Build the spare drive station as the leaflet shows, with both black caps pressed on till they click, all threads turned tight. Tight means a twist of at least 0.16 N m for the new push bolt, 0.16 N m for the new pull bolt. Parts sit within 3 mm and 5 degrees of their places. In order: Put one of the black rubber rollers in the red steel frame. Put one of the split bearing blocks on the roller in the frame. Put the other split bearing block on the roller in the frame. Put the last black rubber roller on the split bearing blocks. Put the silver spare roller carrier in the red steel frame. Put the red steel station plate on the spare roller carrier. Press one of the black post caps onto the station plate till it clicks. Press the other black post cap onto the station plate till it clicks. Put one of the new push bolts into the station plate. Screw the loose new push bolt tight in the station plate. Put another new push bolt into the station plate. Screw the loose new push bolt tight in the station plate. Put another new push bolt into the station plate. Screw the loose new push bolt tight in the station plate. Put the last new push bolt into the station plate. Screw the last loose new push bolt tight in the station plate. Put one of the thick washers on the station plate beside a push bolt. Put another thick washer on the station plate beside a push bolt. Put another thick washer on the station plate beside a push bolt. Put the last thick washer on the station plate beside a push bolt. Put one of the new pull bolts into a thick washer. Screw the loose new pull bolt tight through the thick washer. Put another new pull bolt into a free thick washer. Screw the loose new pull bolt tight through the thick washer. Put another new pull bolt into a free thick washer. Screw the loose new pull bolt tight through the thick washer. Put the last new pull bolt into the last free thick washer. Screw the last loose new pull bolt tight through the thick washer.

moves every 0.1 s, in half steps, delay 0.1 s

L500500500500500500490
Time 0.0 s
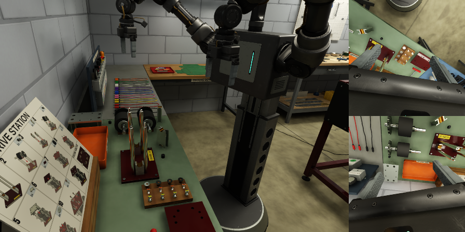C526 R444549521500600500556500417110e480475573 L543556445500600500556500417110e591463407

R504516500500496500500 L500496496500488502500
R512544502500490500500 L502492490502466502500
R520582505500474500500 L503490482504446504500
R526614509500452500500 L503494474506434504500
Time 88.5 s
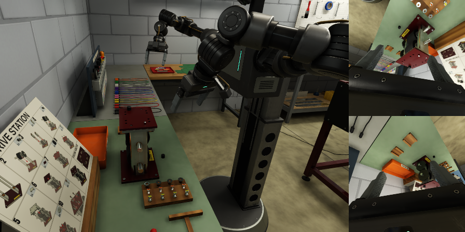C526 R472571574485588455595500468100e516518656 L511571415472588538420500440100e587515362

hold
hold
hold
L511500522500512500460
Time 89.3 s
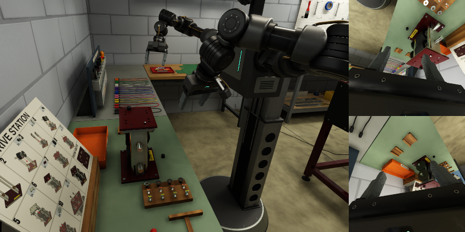C526 R472571573485588455595500469100e515518655 L516572421477588541412500452071e586515362

L523586597480576495500e373480540
L499598580466578497500e333472570
L482602563454576500500e314472600
L468600547446572508500e316484622
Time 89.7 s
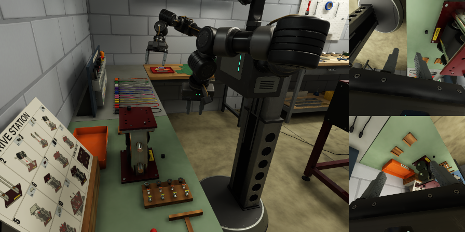C526 R472571573485588455595500469100e515518655 L521590441501595532400499506037e564512370

L459596539443570516500e329498640
L451596534445572524500e347516649
L443596532449570528500e369534652
L437598536457572533500e391540652
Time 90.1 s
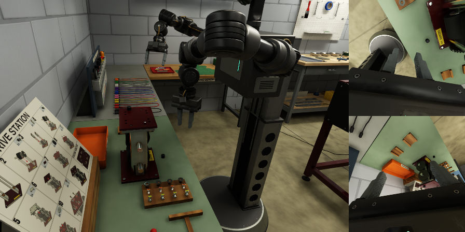C526 R472571573485588455595500469100e515518655 L513609448498600496414500551037e531512395

L433600538465572535500e415554637
L430606544477572529500e443584590
L432612548489570518500e471610537
L438608544498564508500
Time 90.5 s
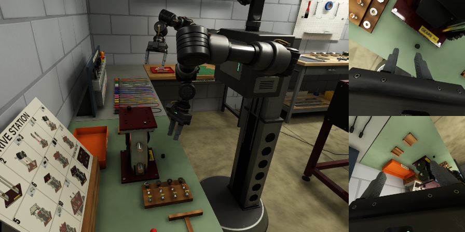C526 R472571574485588455595500469100e515518655 L500628457473595483447501585037e514523420

L447602536500554504500
L465584521502534504500
L484566509502516502500
L496536500
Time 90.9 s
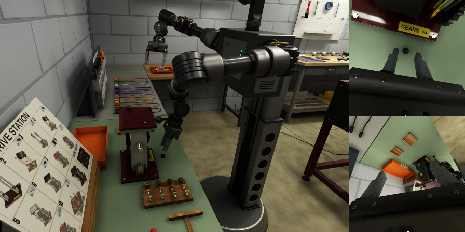C526 R472571573485588455595500469100e515518655 L492647463467594492477500597037e512541421

L500516496
hold
hold
hold
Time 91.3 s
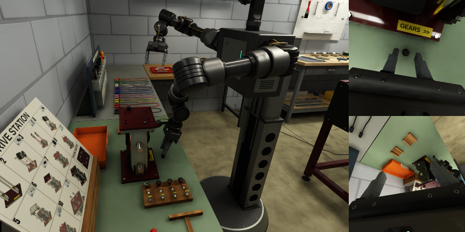C526 R472571573485588455595500469100e515518655 L491650463467594492477500597037e513546420

L500510500
L500522500
L500532498
L498530498500498502500e506534498
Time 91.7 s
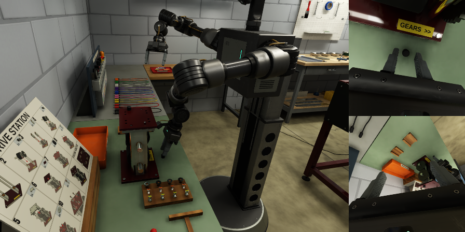C526 R472571573485588455595500469100e515518655 L491653463467594492477500597037e513547420

L500526498e508536494
L500518500e508530492
L500510500e506518494
hold
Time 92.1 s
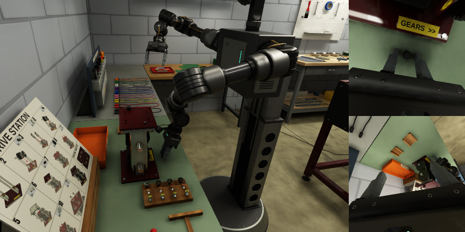C526 R472571573485588455595500469100e515518655 L491657463466594492476500597037e515553419

hold
hold
L500500500500500500471
hold
hold
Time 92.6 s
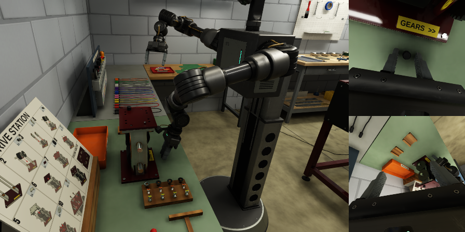C526 R472571573485588455595500469100e515518655 L491657463466594492476500597037e515554419

hold
hold
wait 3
L502476498
L506450494
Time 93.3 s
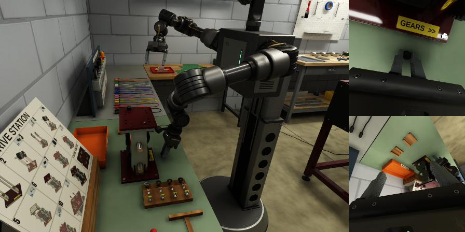C526 R472571573485588455595500469100e515518655 L491657463466594492476500597017e515554419

L513416482
L523396471
L527378459e512396456
L532374453e522388455
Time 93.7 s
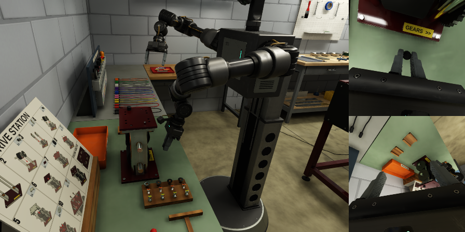C526 R472571573485588455595500469100e515518655 L494641459466594492476500597017e515544414

L528372449e534382449
L520372447
L502372446
L484376445
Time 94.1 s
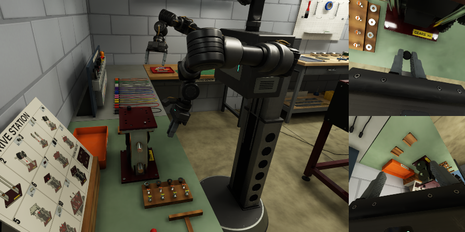C526 R472571573485588455595500469100e515519655 L498620451466594492476499597017e521523405

L458382445
L436392444e559430458
L418406447
L408420451
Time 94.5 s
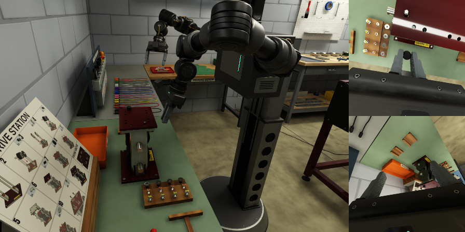C526 R472571573485588455595500469100e515518655 L490595439467594492476500597017e533507395

L415448459
L431474468
L461510481
L482532491
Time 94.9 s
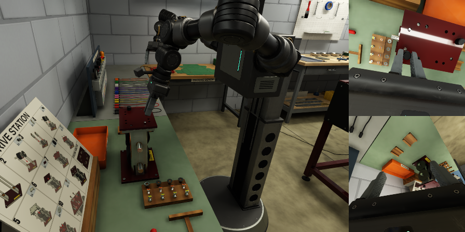C526 R472571573485588455595500469100e515518655 L475586432467594492476500597017e536502393

L498532498
hold
hold
L502500502500502500500
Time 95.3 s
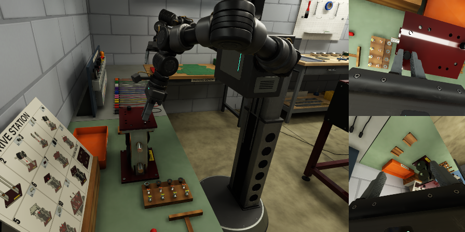C526 R472571573485588455595500469100e515518655 L474591431466594492476500597017e535506393

hold
L500500500
hold
L500506498
L500518500
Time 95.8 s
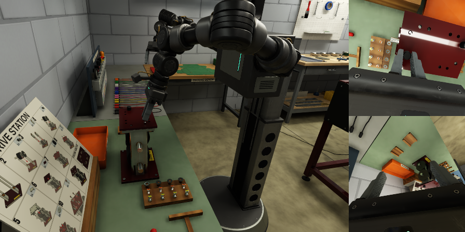C526 R472571573485588455595500469100e515518655 L474591431466594492477500597017e535506393

L498526498
L498524500
L500516500
L500508500
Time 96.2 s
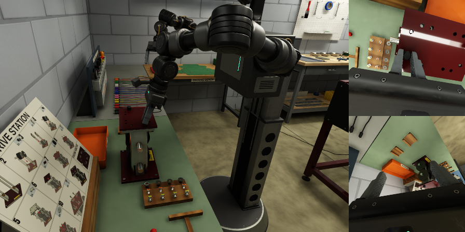C526 R472571573485588455595500469100e515518655 L474595431467594492477500597017e534509393

hold
hold
L500508500e498498504
L500514500
hold
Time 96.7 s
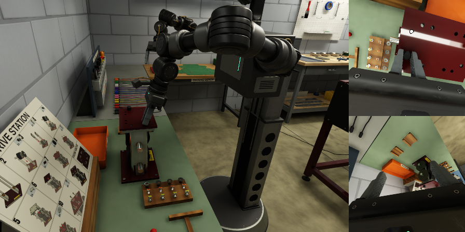C526 R472571573485588455595500469100e515518655 L474596431466594492477500597017e533509393

hold
hold
L500506498
L500500498500500498510
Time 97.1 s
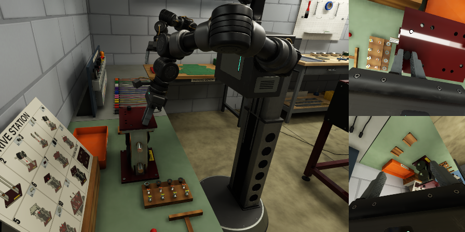C526 R472571573485588455595500469100e515518655 L474596431465593492477500597017e533509393

L498496500500500498508
hold
hold
L502498498500500498500
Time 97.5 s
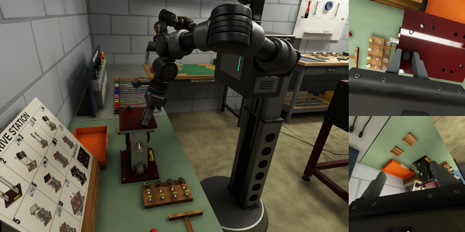C526 R472571573485588455595500469100e515518655 L474596431466594492477500597025e533508394

L502496498502500488500
L502492498505500476500
L500488500509500466500
L500486502509500462500
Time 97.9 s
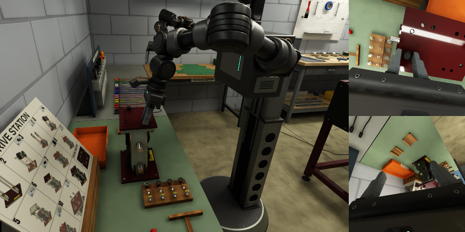C526 R472571573485588455595500469100e515518655 L474595431473596493477500597025e532508395

L502486502509500464500
L502486502507500468500e474484545
L502490500505500480500e483484533
hold
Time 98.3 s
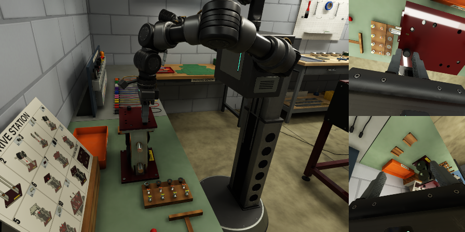C526 R472571573485588455595500469100e515518655 L474592431496600499477500597025e528506402

hold
hold
L500502498500500500475
hold
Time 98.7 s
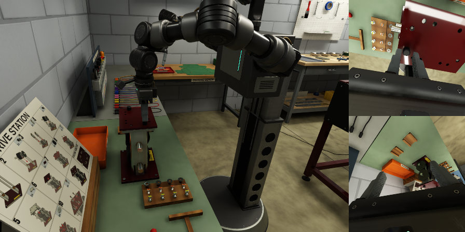C526 R472571573485588455595500469100e515518655 L474592431500600500477500597025e527504404

L500500500
hold
hold
hold
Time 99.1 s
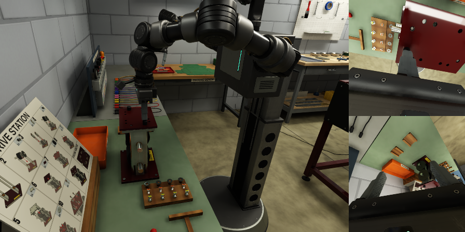C526 R472571573485588455595500469100e515518655 L474592431500600500477500597000e527504404

L500504498
L500512500
L500520500
L502524500
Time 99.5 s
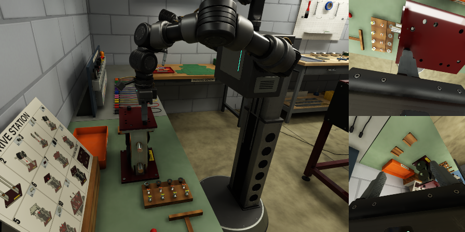C526 R472571573485588455595500469100e515518655 L474593431500600500477500597000e527505404

L502526500
L502534500
L502536500
L502538498
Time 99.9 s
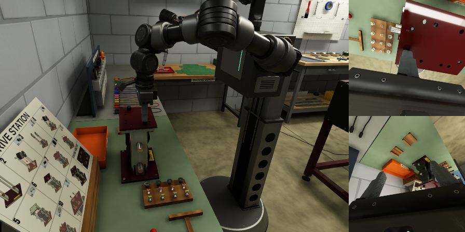C526 R472571573485588455595500469100e515518655 L474593431499600500477500597000e526506404

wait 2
L502526498
L502514498
L502504500
L502496500
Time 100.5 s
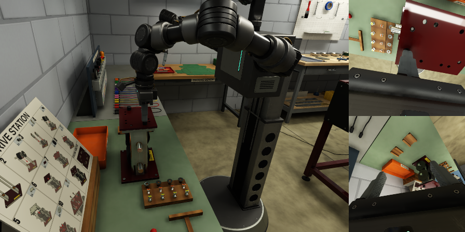C526 R472571573485588455595500469100e515518655 L474593431499600500477500597000e526506404

L502494500
L502494500500498500525
hold
hold
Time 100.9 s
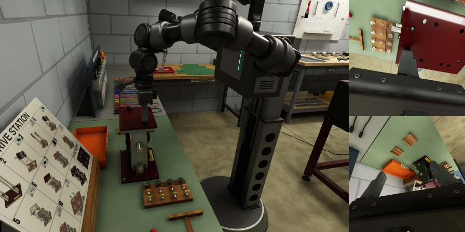C526 R472571573485588455595500469100e515518655 L474593431500600500477500597003e527505404

hold
hold
L500506500
L500512500
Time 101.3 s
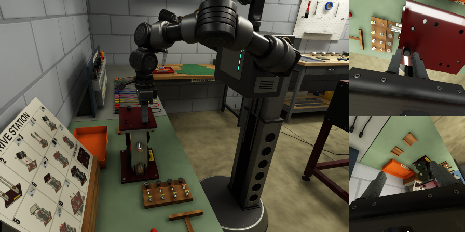C526 R472571573485588455595500469100e515518655 L474592431500600500476500597025e527505404

L500518500
L500518500
hold
hold
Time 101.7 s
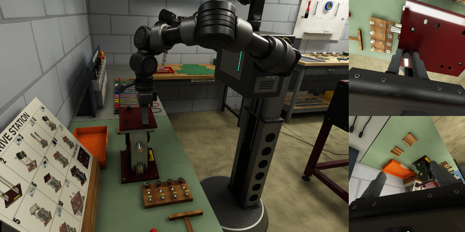C526 R472571573485588455595500469100e515518655 L474595431500600500476500597025e526507404

hold
L500500500500500500482
hold
hold
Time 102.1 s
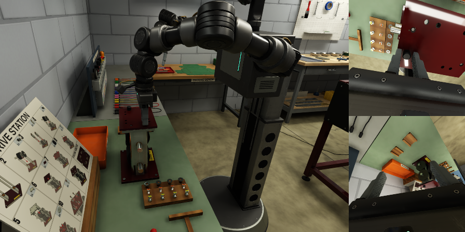C526 R472571573485588455595500469100e515518655 L474596431500600500476500597025e526507404

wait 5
L500498500
L500494500
hold
hold
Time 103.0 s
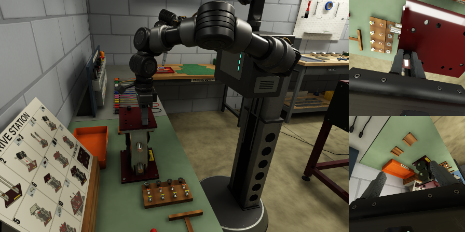C526 R472571573485588455595500469100e515518655 L474596431500600500476500597017e526507404

hold
L500494500500500502510
L500494500500500502508
hold
hold
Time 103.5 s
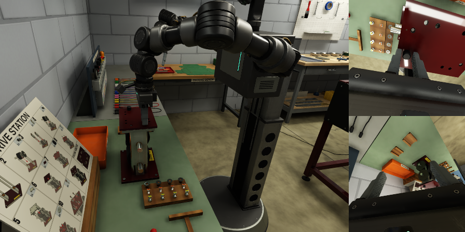C526 R472571573485588455595500469100e515518655 L474595431499600500476500597027e526507403

hold
hold
hold
L502478500
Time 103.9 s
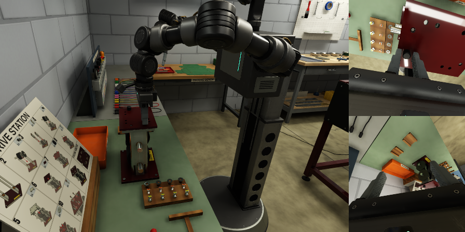C526 R472571573485588455595500469100e515518655 L474595431500600500476500597025e526507403

L506460496
L523462483500496500500
L545486466500490498503
L572522440500478498500e555508428
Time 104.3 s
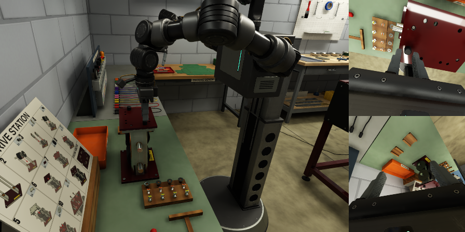C526 R472571573485588455595500469100e515518655 L475590430499600500476500597025e528504402

L589552425500468500500e567528410
L597576419500460500500e571548406
L597588423500456500500e571558412
L588598431500456500500e565564426
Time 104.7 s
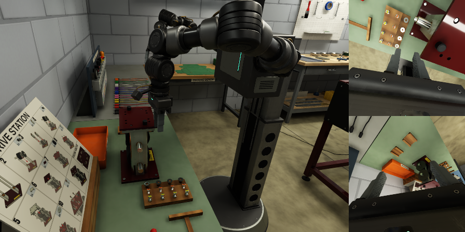C526 R472571573485588455595500469100e515518655 L491597418500600500458500591028e540508387

L582606439500458500500e560570436
L574616447500468500500e554572448
L570620452500478500500
L559620458e539582467
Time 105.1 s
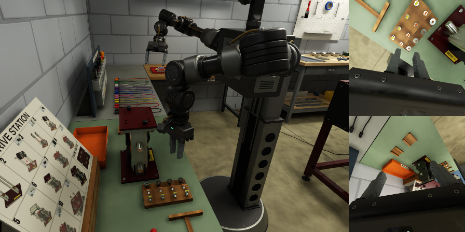C526 R472571573485588455595500469100e515518655 L507617406500600500435500576028e551521374

Re500496500 L547612468e533584475
L529596479500500500500
L512574490
L502540498
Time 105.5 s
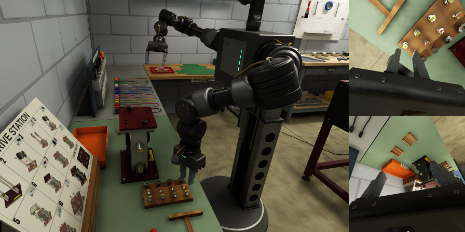C526 R472571573485588455595500469100e515518655 L516639399500600500432500573028e558536369

L500516502
hold
hold
hold
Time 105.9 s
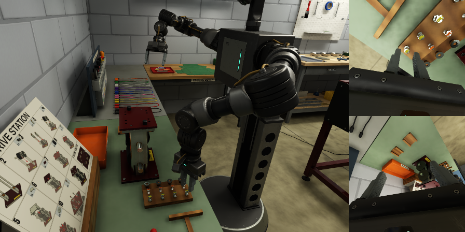C526 R472571573485588455595500469100e515518655 L516644399500600500432500573028e557539370

L500514500
L500528500
L502534500
L502526500
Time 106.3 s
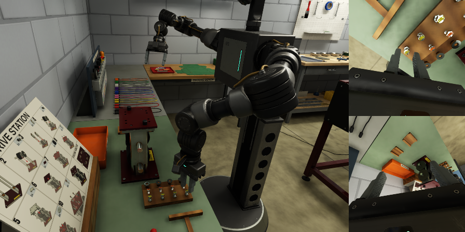C526 R472571573485588455595500469100e515518655 L516647399500600500432500573028e557541370

L500514500500498500500
L500506500
L500500500
hold
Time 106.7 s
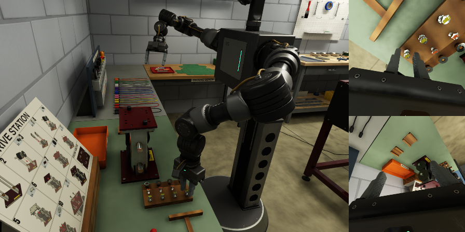C526 R472571573485588455595500469100e515518655 L516650399500600500431500573028e556543371

L502500500500500500472
hold
L500500500
hold
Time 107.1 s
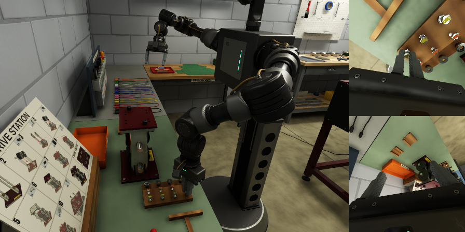C526 R472571573485588455595500469100e515518655 L517650399500600500431500573012e556543371

hold
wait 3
L500480500
L500458500
L498424502500490500500
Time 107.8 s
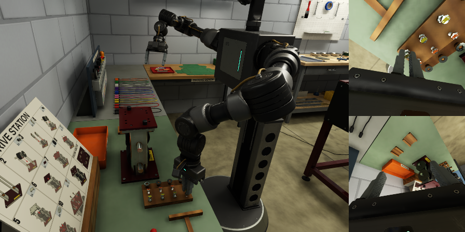C526 R472571573485588455595500469100e515518655 L517650399500600500431500573012e556543370

L496400508500476500500
L485378522500454500500e504430498
L477372537500436498500
L466376555500422498500
